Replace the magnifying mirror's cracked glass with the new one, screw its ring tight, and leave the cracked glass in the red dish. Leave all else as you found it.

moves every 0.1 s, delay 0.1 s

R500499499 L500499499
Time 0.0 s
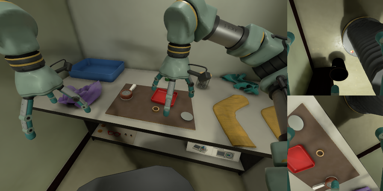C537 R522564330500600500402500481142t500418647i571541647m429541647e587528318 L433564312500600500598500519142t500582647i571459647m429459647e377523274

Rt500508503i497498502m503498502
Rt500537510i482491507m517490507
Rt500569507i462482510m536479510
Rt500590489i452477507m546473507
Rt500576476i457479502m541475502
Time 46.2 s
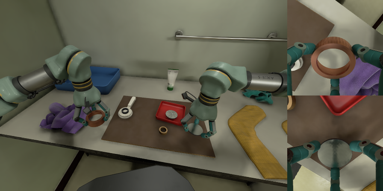C537 R547600327500600500600500505057t500463646i532518646m468518646e611539305 L447592333500600499438499421070t500540645i539477646m463478646e391552295

R438497525500500500500
R438498525
R438499525
R438499526
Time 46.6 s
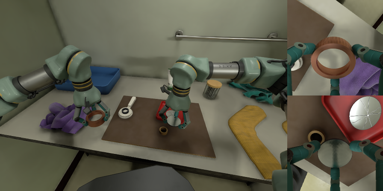C537 R526599336501600499600499505057t500463646i532518646m469518646e591536319 L447592332500600499438499421070t500540645i539477646m463478646e391552295

R438499526
R438499526 Li455522478m544524476
R438499526
R438499525
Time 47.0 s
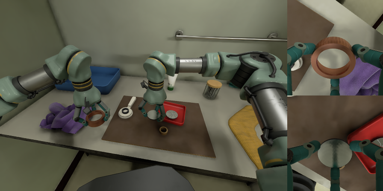C537 R504599346501600499600499505057t500463646i532518646m469518646e569536327 L447592332500600499438499421070t500540645i538477646m463478646e391552295

R439500525
R441502524
R446504523
R459508517
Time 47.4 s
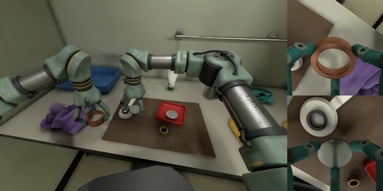C537 R481600356501600499600499505057t500463646i532518646m469518646e546537329 L447592332500600499438499421070t500540645i538476646m463479646e391552295

R474511511
R488509505
hold
R500500500
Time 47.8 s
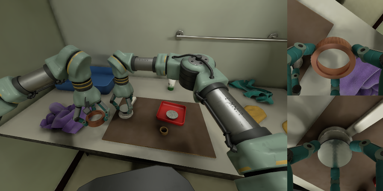C537 R474603359501600499600499505057t500463646i532518646m469518646e538540329 L447592332500600499438499421070t500540645i538476646m463479646e392552295

hold
hold
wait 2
R502499499
R503499499
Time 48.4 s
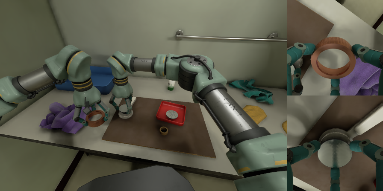C537 R474603359500600500600500505057t500463646i532518646m469518646e538540329 L447592332500600499438499421070t500540645i538476646m463479646e391552295

hold
hold
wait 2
R501501498
R501503498
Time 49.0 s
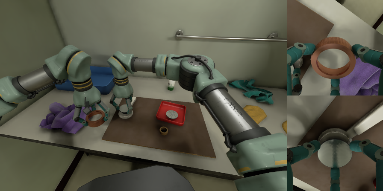C537 R474604359500600500600500505057t500463646i532518646m469518646e538540329 L447592332500600499438499421070t500540645i538476646m463479646e391552295

R501505498
R501505499
R501505499i493496498m507497499 Li456524478m545522476
R501505499
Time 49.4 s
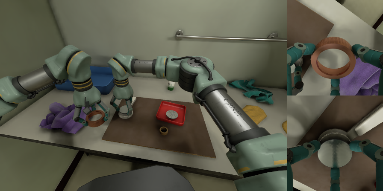C537 R474606359500600500600500505057t500463646i532518646m469518646e538541329 L447592332500600499438499421070t500540645i538477646m463478646e391552295

R501504499
Lm545523475
R501499499
hold
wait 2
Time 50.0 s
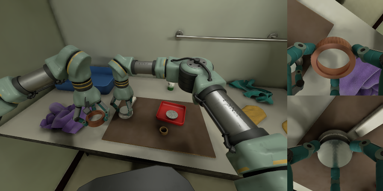C537 R474607359500600500600500505057t500463646i531518646m469519646e538542329 L447592332500600499438499421070t500540645i539477646m463478646e391552295

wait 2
R501499498500499500500t500504500i494497499m506497499
R501499499500498500500t500502500i498499500m502499500
Rt500499500i501500500m499500500
R501497499t500498500i502501500m498501500
R501487501t500497500i503501500m497502500
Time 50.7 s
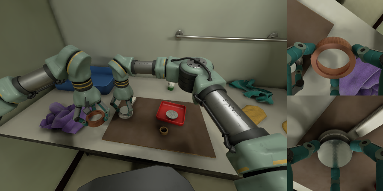C537 R474606359500600500600500507060t500462646i533519646m468519646e538541329 L447592332500600499438499421070t500540645i539477646m463478646e391552295

R502477504500501501500t500496500i503502500m497502500
R505474512500501505500i503502500m496502500
R508479519499501510500t500497500i503502500
R510487521499500515500
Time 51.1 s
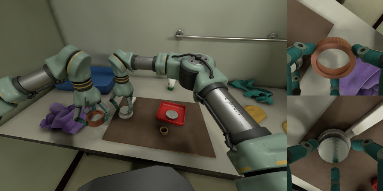C537 R475600362498600499600502506067t500458646i536521646m464521646e540538329 L447592332500600499438499421070t500540645i539477646m463478646e392552295

R510493520499500518500
R509496519498499520500
R509497520498499521500
R509498522498499522500m499501500
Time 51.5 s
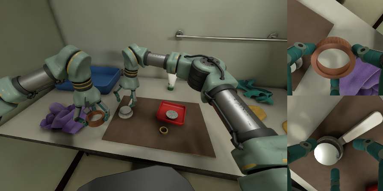C537 R477597370473596497596527507070t500457646i537521646m463521646e551544330 L447592332500600499438499421070t500540645i539477646m463478646e391552295

R510498525499500522500
R511499526499500522500 Lt500468489i455522478m544524475
R511498527499500521500
R511499527498499521500
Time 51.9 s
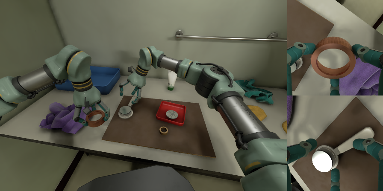C537 R480597378452588495587548506071t500457646i537521646m462522646e559553331 L447592332500600499438499421070t500540646i538477646m463478646e391552295

R510499527499499521500
R509499526499499521500
R509499523499500519500
R506499515499500513500
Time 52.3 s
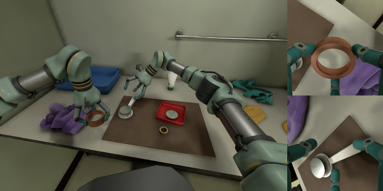C537 R483597389430571493571570506071t500457646i537521646m462522646e558560331 L447592332500600499438499421070t500540646i538476646m463478646e391552295

hold
hold
hold
hold
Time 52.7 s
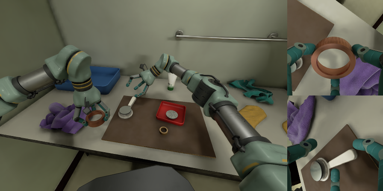C537 R484597391426567493567574506071t500457646i537521646m462522646e557561331 L447592332500600499438499421070t500540646i538476646m463478646e391552295

hold
hold
R500498497
R500498496
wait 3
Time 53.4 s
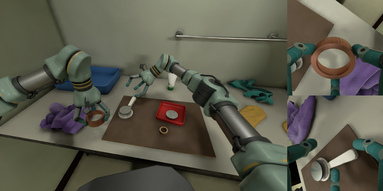C537 R483597391426567493567574506071t500457646i537521646m462522646e557561331 L447592332500600499438499421070t500540646i538476646m463478646e391552295

Li456523478m545523476
Ri501500501m500500501
Rt500507503i497499503m503498503
Rt500530504i489496507m510493507
Rt500552497i482494508m516490508
Rt500564483i478492506m520488506
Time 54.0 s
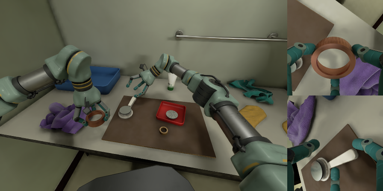C537 R484597391426567493567574506042t500485651i530520653m469518653e557561331 L447592332500600499438499421070t500540646i538477646m463478646e391552295

Rt500547481
Ri490495500m510494500
Rt500506495i498499500m502498500
Rt500496502i498498497m503498497
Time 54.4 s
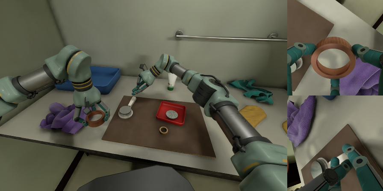C537 R484597391426567493567574506031t500531632i515514656m483509656e557561331 L447592332500600499438499421070t500540646i538477646m463478646e391552295

Rt500487508i496495485m505497486
Rt500473515i498495467m505498467
Rt500477511i503498459m497503459
Rt500485506i506503470m493505468
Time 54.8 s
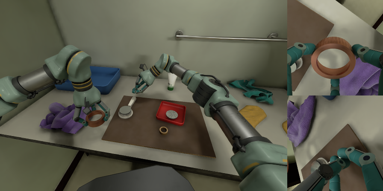C537 R484597391426567493567574506013t500518639i512506635m489504635e557561331 L447592332500600499438499421070t500540646i538477646m463478646e391552295

Rt500489505i502504481
Rt500493502i504503497m496503497
Rt500495501i502501497m498501498
R500499498 L501499500500499500500
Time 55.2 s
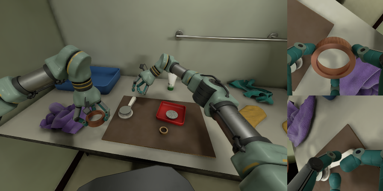C537 R484597391426567493567574506010t500501646i516510611m483510610e557561331 L447592332500600499438499421070t500540646i538477646m463478646e391552295

R499502498500499500500 L508500507500494500500
R498506498500498500500 L518502516501490500500
R496510499500496500500 L529505527501487500500
R496512500500496500500 L538507535501487500500
